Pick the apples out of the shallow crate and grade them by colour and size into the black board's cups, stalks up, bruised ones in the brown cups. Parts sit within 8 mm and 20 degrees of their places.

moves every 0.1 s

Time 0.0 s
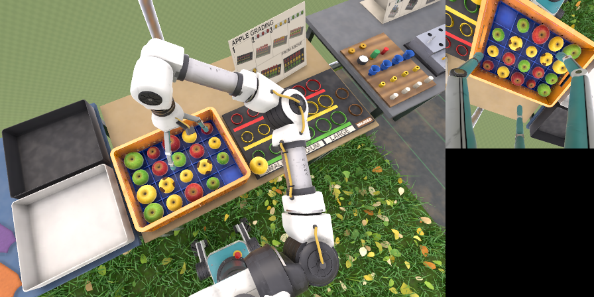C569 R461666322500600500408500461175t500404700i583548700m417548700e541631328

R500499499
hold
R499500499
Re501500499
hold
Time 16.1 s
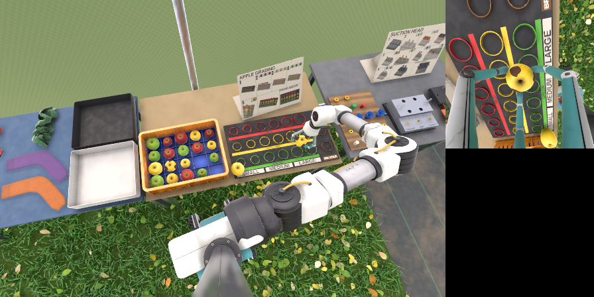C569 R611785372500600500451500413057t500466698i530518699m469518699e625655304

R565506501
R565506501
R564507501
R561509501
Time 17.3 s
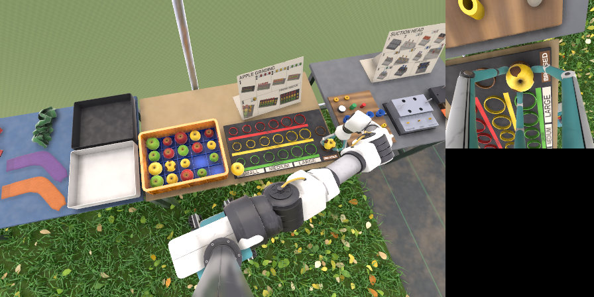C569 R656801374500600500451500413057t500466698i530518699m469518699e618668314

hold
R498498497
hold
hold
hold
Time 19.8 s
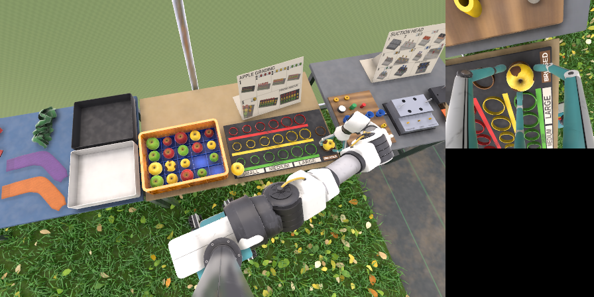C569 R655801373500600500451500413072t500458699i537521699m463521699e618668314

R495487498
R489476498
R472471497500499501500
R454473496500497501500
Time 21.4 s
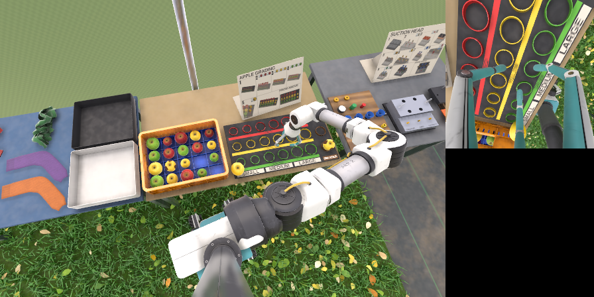C569 R580785371500600500504500400072t500458699i537521699m463521699e622658311

R433492497499482500500
R433492497500482500500e482509529
R433492497500483500500
R433492498500482500500
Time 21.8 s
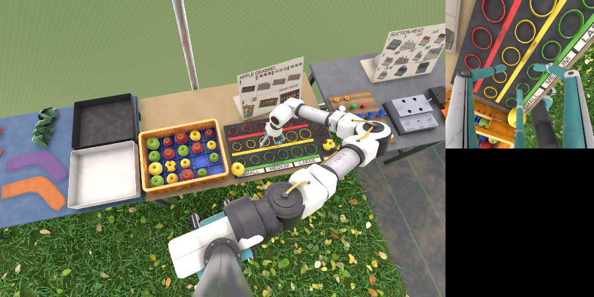C569 R557783371500600500525500403072t500458699i537521699m463521699e616662320

R433492497500482500500
R433492497500482501500
R433492496500482500500
R433492496500483500500
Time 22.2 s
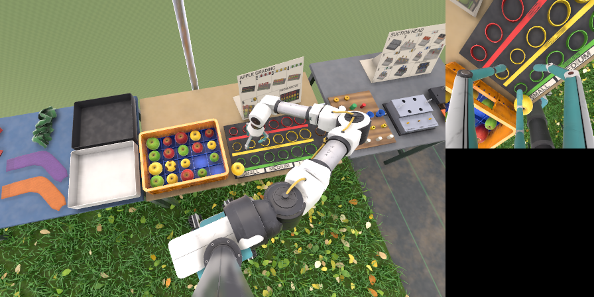C569 R534781370500600500546500411072t500458699i537521699m463521699e606666332

R433492497500483500500
R433492498500482500500e458508533
R433492497500482500500e455507532
R433492497500482500500e453506530
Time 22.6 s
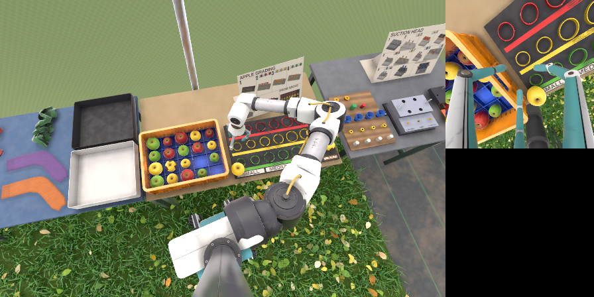C569 R511778369500600500564500424072t500458699i537521699m463521699e590670345

R433492497500483500500e452507527
R433492497500484501500e451506524
R434492497500486501500
R434492497500488500500
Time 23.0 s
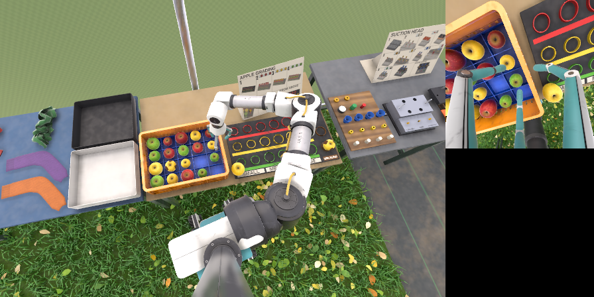C569 R487776369500600500578500437072t500458699i537521699m463521699e572672354

R433493496500491500500
R434495496501493500500
R439498497
R448502497
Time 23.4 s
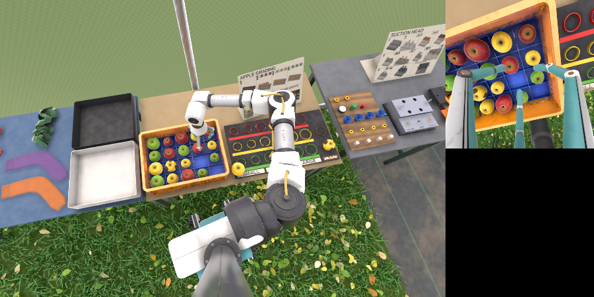C569 R466775368500600500582499443072t500458699i537521699m463521699e552675359

R466509498500499501500
R483514498
R495511499
hold
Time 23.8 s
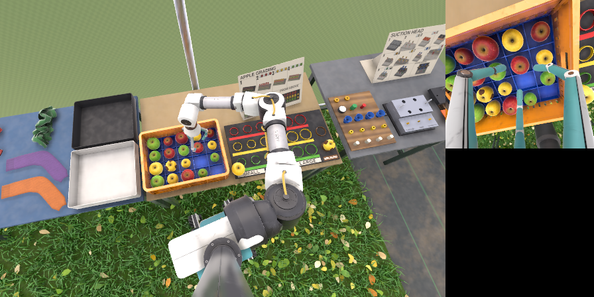C569 R459779368500600499583500444072t500458699i537521699m463521699e544678359

hold
hold
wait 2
R501500499
R501501499
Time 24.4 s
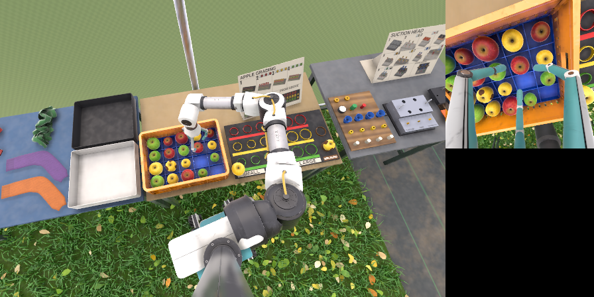C569 R459779368500600500583500444072t500458699i537521699m463521699e544678359

hold
hold
R500499499
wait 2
R499510499t500498500i502501500m499501500
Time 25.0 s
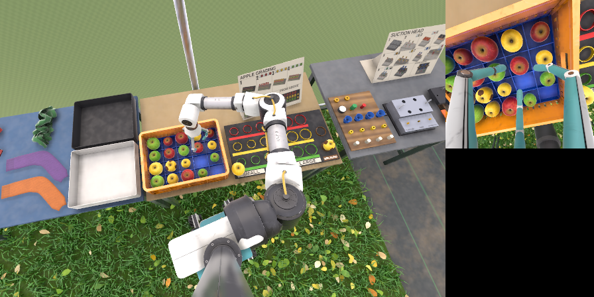C569 R460780368499600500583500444072t500458699i537521699m463521699e544678359

R499523500
R499537500
R499542500
R499541499
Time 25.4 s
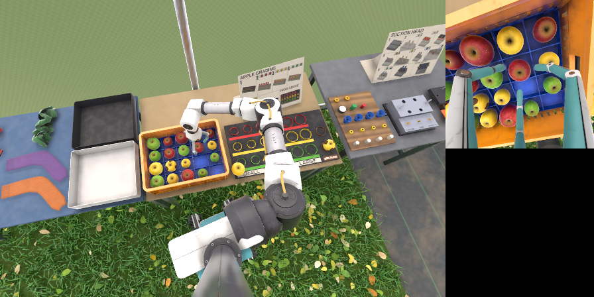C569 R459793368500600499583500444075t500456699i538522699m463522699e541684357

R499535499501500500500
R500526499e493511496
R500518499
R500509499
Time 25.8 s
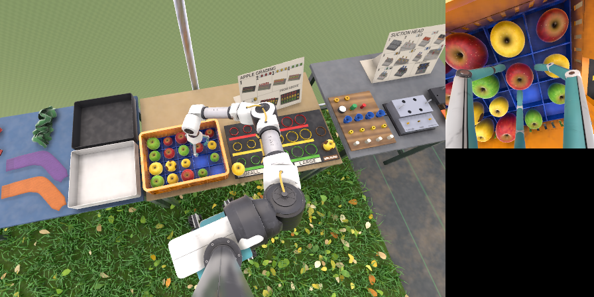C569 R460802368500600500583500444075t500456699i538522699m463522699e538689356

hold
hold
hold
Rt500503500i498499500m502499500
Rt500508500i493496500m507496500
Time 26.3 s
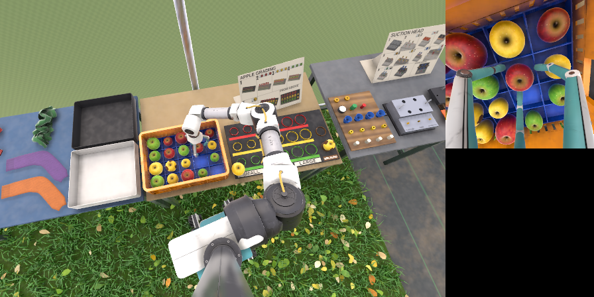C569 R460802369500600500583500444073t500458699i538522699m463522699e538689356

Rt500512500i490494500m510494500
Rt500501500i499499500m501499500
Rt500508498i490494498m510494498
Rt500519495i477487494m524486493
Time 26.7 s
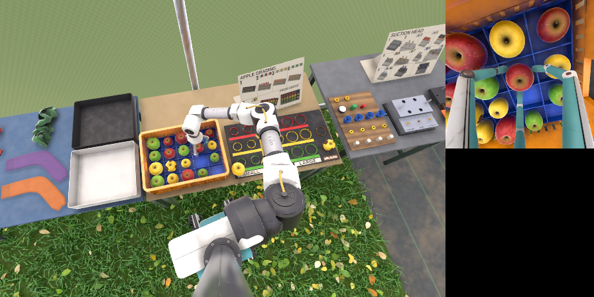C569 R460802368500600500583500444060t500464699i532518699m469518699e538689356

Rt500529492i465480488m535479488
Rt500527493
R500497499
R499491499i467479489
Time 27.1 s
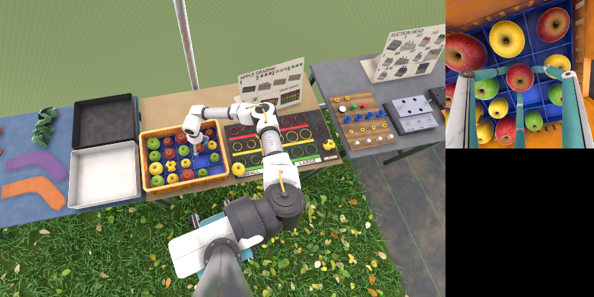C569 R460802368500600500583500444057t500466698i530518699m470518699e538689355

R499484499
R499474499
R500465499
R500459499
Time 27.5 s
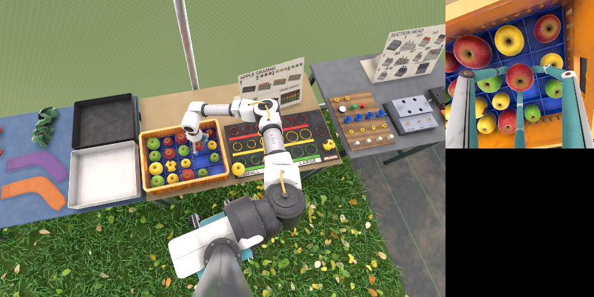C569 R460793368500600500583500444057t500466698i531518699m470518699e540686357

R501457499
R502463499
R502472500
R502484499
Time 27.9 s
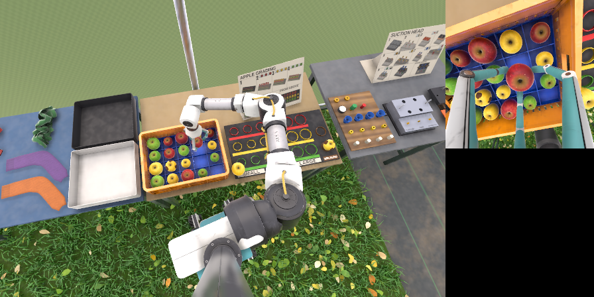C569 R460782369500600500583501444057t500466698i531518699m470518699e544679359

hold
hold
hold
R505488501
R513477504
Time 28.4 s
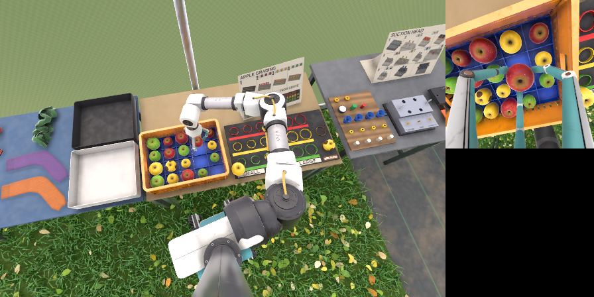C569 R461780369500600500583500444057t500466698i531518699m470518699e545678359

R527469510
R541470515
R553479520
R559489522
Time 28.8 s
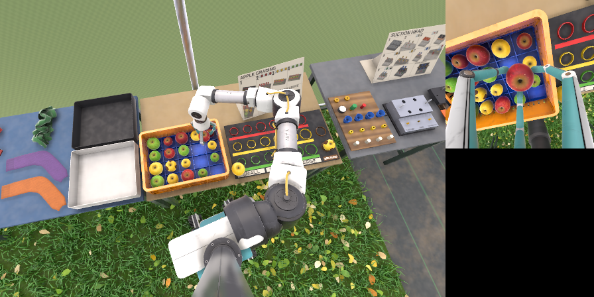C569 R474771374500600500583501444057t500466698i531518699m470518699e558672359

R561499523
R561504523e545494486
R561507523e541496485
R561507523e539495484
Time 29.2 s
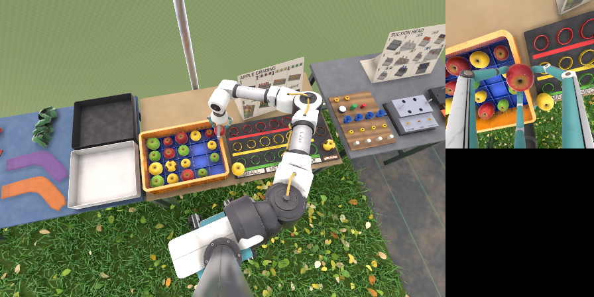C569 R495771383500600500583500444057t500466698i531518699m470518699e574670354

R561508523
R562508523
R561508523
R561508523
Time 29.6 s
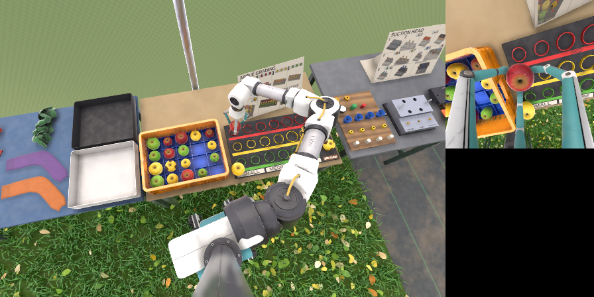C569 R517775391500600500583500444057t500466698i531518699m470518699e587669347

R561508523t500525494i467479488m534481488
R561508523
R561512522
R558516522
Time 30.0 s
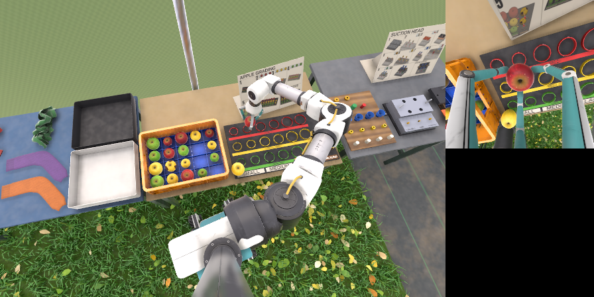C569 R538779400500600500583500444057t500466698i531518699m471518699e595669342

R552522519
R543528516
R530533510501500499500
R516535506e488516505
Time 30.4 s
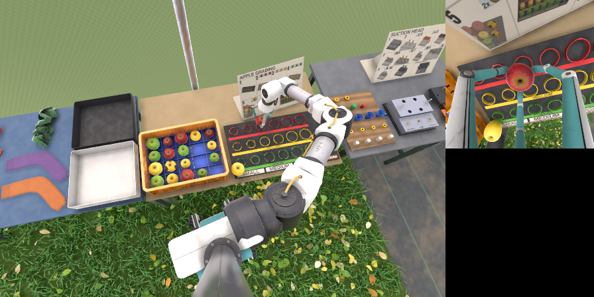C569 R554789407500600499583500444057t500466698i531518699m471518699e596673340

R506533502i466480488m532480489
R502528499
R500521498
R500515498
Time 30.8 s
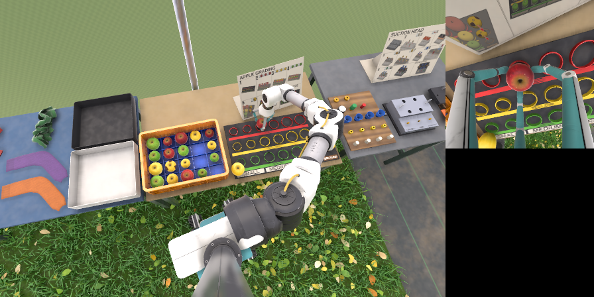C569 R556800407500600500583500444057t500466698i531518699m470518699e592678341

hold
hold
hold
R499498498
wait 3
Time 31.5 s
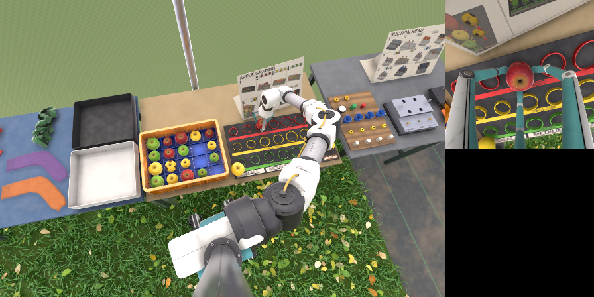C569 R556802407500600500583500444057t500466698i531518699m470518699e591679341

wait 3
R499498498t500512498i483489496m517490496
Rt500501500i500500501m500500501
Rt500499500i501500500m499500500
Rt500499500i501501500m499501500
Rt500498499i501501499m499500499
Rt500498500i501501500m498501500
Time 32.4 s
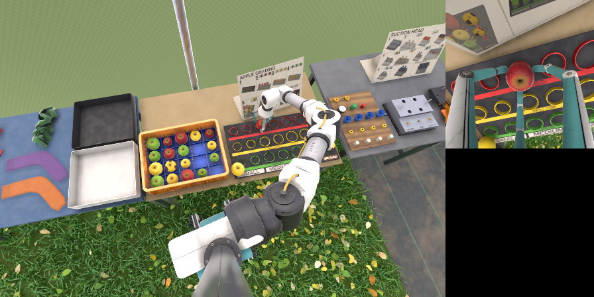C569 R556802407500600500583500444063t500463698i533520699m468520699e591679341

Rt500495500i503502500m496502500
Rt500496501
Rt500497501m497501500
hold
hold
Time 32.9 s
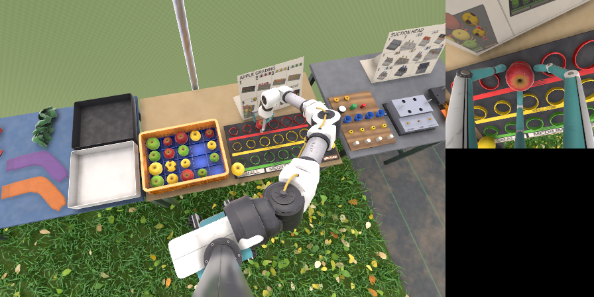C569 R556802407500600500583500444071t500458699i536521699m464521699e591679341

hold
R499486498
R498472498
R494456496
R487447492
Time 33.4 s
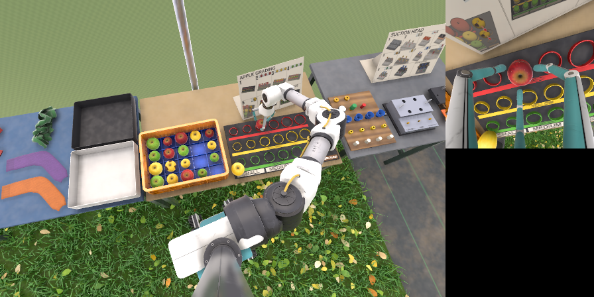C569 R555795407500600501583500444071t500458699i536521699m464521699e594675340

R474450485499501500500
R460460477499503500500
R449474471499504500500
R444484469500505500500
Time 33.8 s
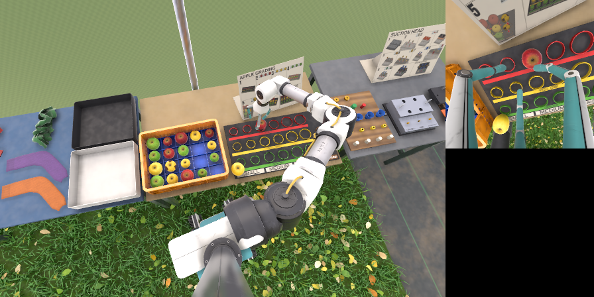C569 R543780401500600500581500442071t500458699i536521699m464521699e597669340

R442491467500505500500e485499512
R441495467499506500500
R441498466499506500500
R441499467499506500500
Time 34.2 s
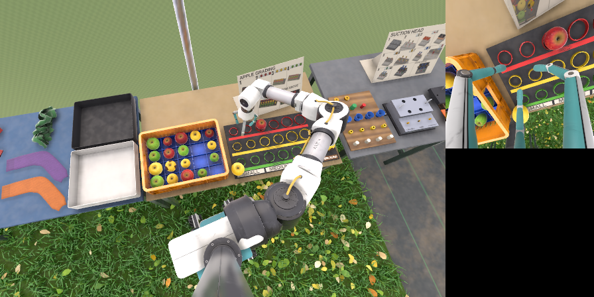C569 R523778389500600500577500436071t500458699i536521699m464521699e591669344

R441499466500506500500
R441498466500506500500
R441498466500506500500e466507517
R441498467500506500500e463507517
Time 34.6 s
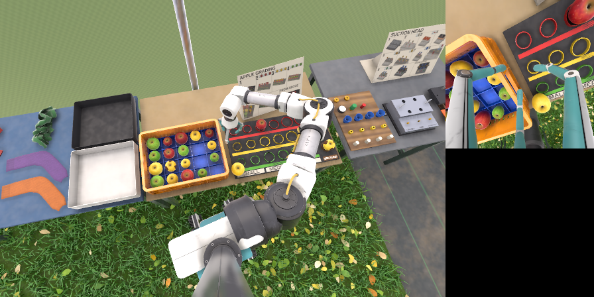C569 R503778378500600500572500431071t500458699i536521699m464521699e580672350

R442499467500506500500e460507516
R442499467500506500500
R442499467500506501500
R441499467500507501500
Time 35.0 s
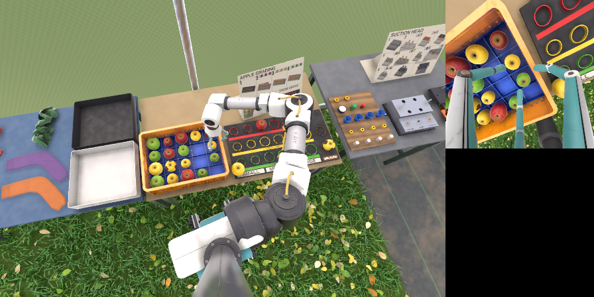C569 R482778367500600500567500426071t500458699i536521699m464521699e565675356

R441499466500507500500
R441498467500506500500
R441498467500505500500e447509505
R443499467500504500500e447508502
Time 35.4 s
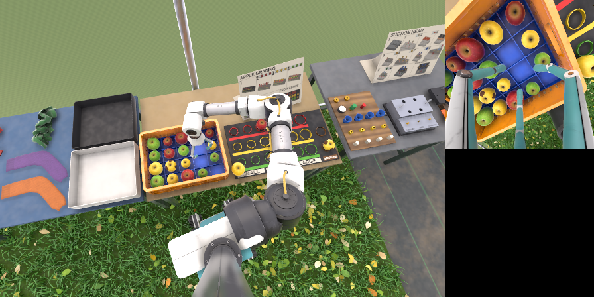C569 R462778355500600500561500421071t500458699i536521699m464521699e546679359

R447499469e450508499
R454500473e457507497
R465501480500501501500
R477503486
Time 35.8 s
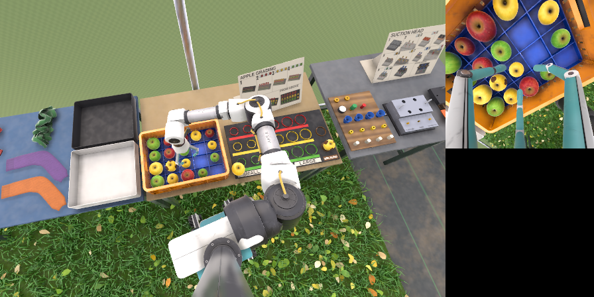C569 R446778346501600500559499419071t500458699i536521699m464521699e530681358

R488502492
hold
hold
hold
hold
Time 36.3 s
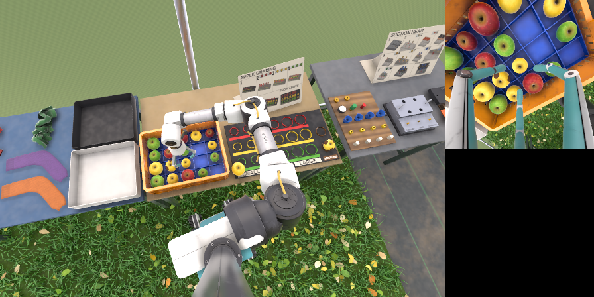C569 R443779344500600500558500419071t500458699i536521699m464521699e528682358

hold
R500500499
hold
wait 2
R500512499t500503500i498498500m502499500
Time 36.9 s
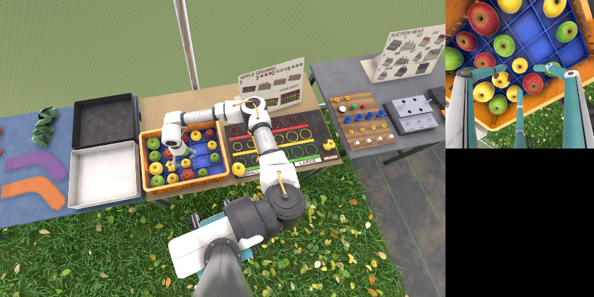C569 R443779345500600500558500419071t500458699i536521699m464521699e528682358

R500525499i497498500m503498500
R500539498t500512498i486491498m514491498
R499544499t500502500i498499500m502498500
R500543498t500510499i488493498m511493498
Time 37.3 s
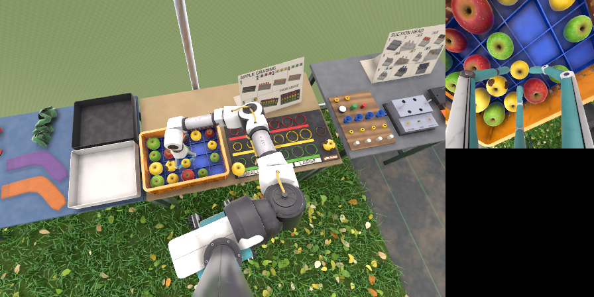C569 R443793344500600499558499419054t500465699i528516698m472516698e526688355

R500537499t500496501i506503501m494504501
R500527499
R500519499t500494501m493504502
R499510500
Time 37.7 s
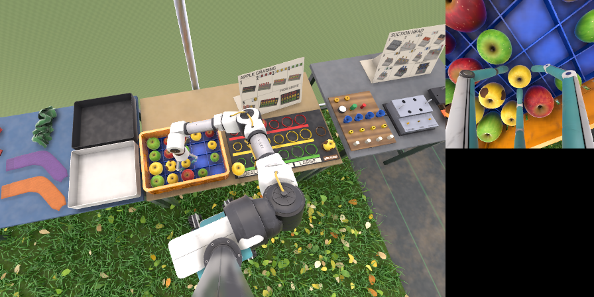C569 R443803345500600500558500419062t500463699i532518699m468519699e525694353

hold
hold
hold
R500499498t500503500i498499501m503499500
Rt500508500i493496501m508496500
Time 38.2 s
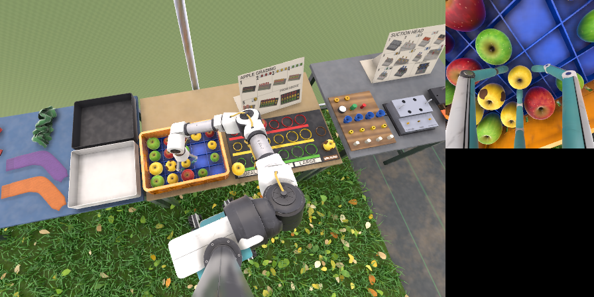C569 R443804345500600500558500419060t500464699i532518700m469518700e524695352

Rt500501500i499500500m502499500
R500499499t500508498i489494497m511493497
Rt500518495i477487493m523486493
Rt500529491i465480487m535480486
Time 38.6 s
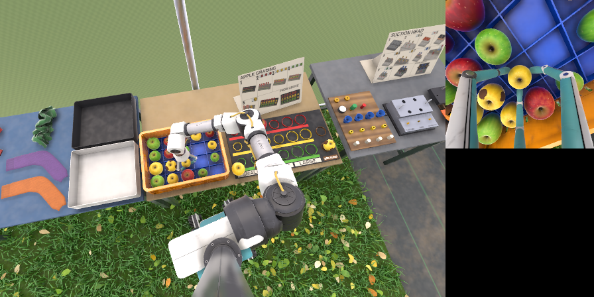C569 R443804344500600500558500419048t500469698i527515699m474515699e524695352

R500497499t500528492
R499490499
R500480499t500526493i467479487m533480487
R502468500
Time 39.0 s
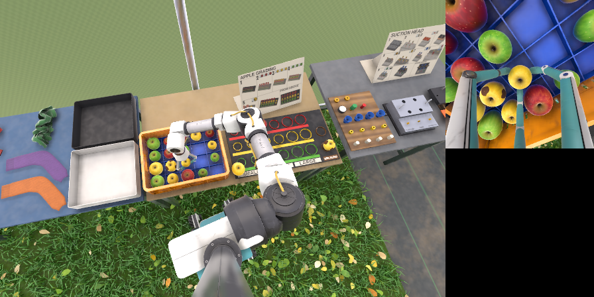C569 R443800344500600500558500419047t500470698i526516699m475515699e525694353

R507459501
R518456505
R529460508
R531470509
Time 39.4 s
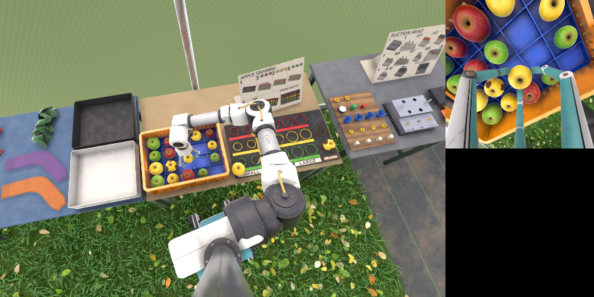C569 R450786347499600500558500419047t500470698i526516699m475515699e533686357

R526480508
R515490504
hold
R500498499500500499500
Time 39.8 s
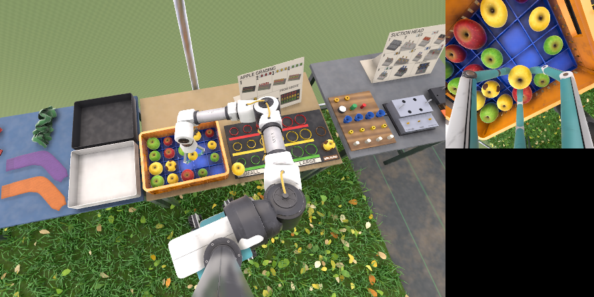C569 R455782349500600500558500419047t500470698i526516699m475515699e540683358

hold
hold
R510496502
R522492506e524490502
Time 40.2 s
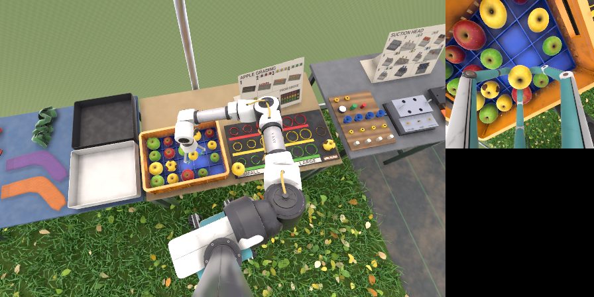C569 R457782349500600500558500419047t500470698i526516699m475515699e540683358

R539488512e540486501
R550486516e551485498
R557487518e558483495
R559487519
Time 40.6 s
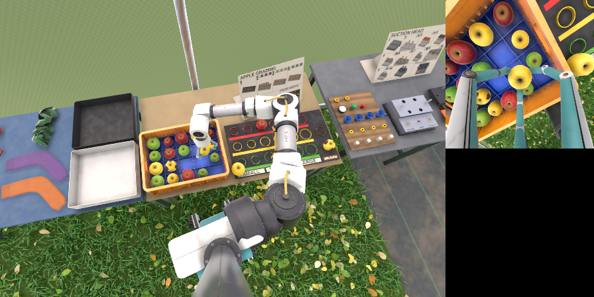C569 R474777355500600500558500419047t500470698i526516699m475515699e556677358

R559487519
R559487518
R559487518
R560487519
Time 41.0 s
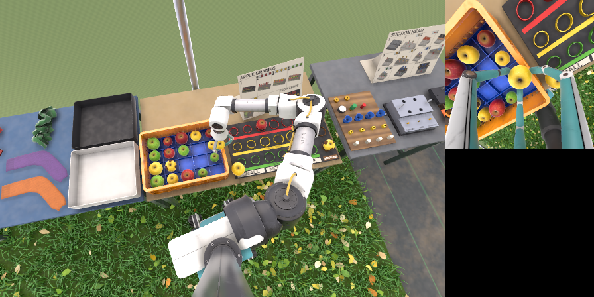C569 R495773362500600500558500419047t500470698i526516699m475515699e576672353

R560487519
R560487519
R559489519
R559492519e542486471
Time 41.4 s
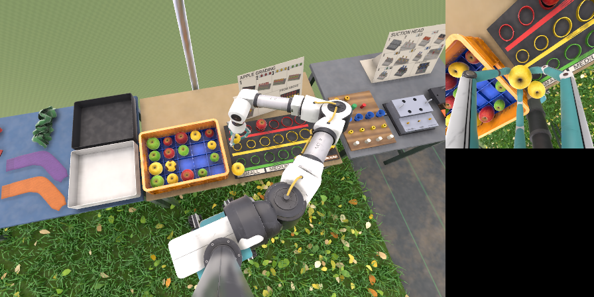C569 R516770370500600500558500419047t500470698i526516699m475515699e593667343

R559499518e536489472
R557509518e531492474
R549524515
R538539512
